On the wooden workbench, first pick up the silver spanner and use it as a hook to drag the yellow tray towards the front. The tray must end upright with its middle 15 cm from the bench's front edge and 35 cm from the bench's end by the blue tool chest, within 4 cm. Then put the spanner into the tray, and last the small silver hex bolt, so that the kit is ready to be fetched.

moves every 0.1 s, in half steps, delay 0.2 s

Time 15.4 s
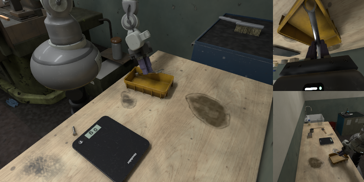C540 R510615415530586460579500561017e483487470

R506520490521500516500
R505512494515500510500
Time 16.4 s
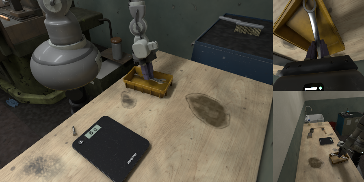C540 R511622414518595476579500561017e487485448

R501518498515500510500
R501512498513500509521
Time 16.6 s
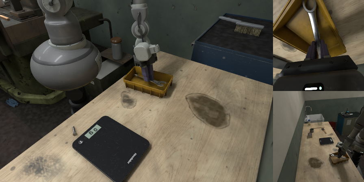C540 R511624414515597481579500561017e488486442

R500508500
hold
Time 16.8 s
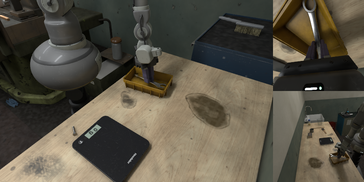C540 R511626414512598484579500561017e488486437

R500500500
hold
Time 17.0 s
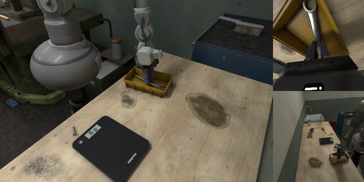C540 R511626414511598486579500561017e488486435

hold
hold
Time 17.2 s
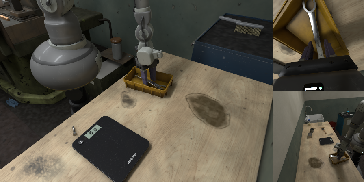C540 R511626414511598486579500561038e488486435

hold
R499478502505500504500
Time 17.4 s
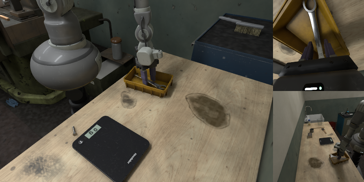C540 R511626414511598486579500561038e488486435

R496454502509500508500
R490418496516500512500
R476400487521502516500
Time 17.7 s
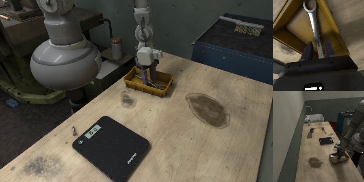C540 R511625414510599487579500561038e486484433

R452410464519504514500
R426436438515506510500
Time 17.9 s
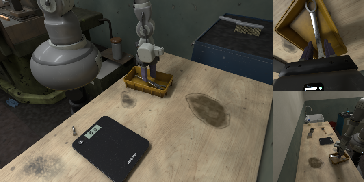C540 R511618414506599492579500561038e479478428

R407470418509506508500
R399490409505508504500
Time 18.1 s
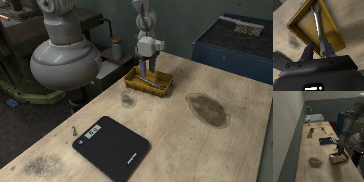C540 R507610411502600497580500560038e471473421

R397500408502508501500
R395504408500508500500
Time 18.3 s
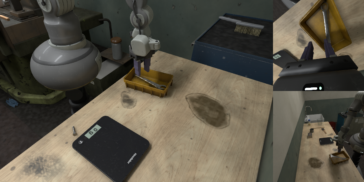C540 R499607403500600500581500559038e466471415

R396504406500508500500
R396504406500508500500
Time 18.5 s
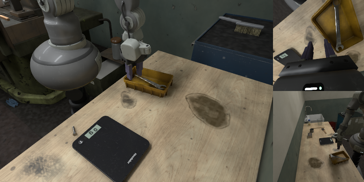C540 R490608396500600500582500557038e461470409

R396506406499508502500
R396506406499508502500
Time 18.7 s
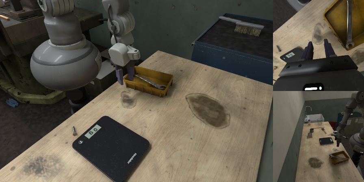C540 R481608388501600500583499555038e455470403

R396504406499508502500
R397504405500508500500e418508439
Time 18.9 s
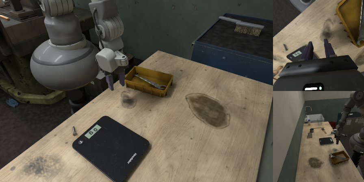C540 R472609380500600500585499553038e450470398

R396504406500508500500e415512442
R397508408500508500500e418516445
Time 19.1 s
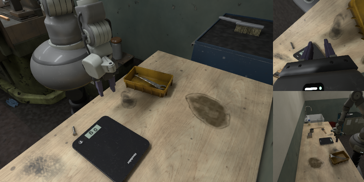C540 R464609372500600500586500551038e443471392

R400518410499508502500e425524445
R406532416499508502500e437536442
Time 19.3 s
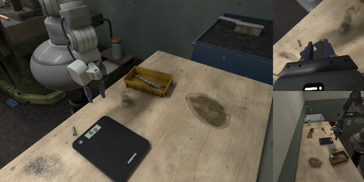C540 R455609364501600501587499549038e436472387

R425550434
R447562451
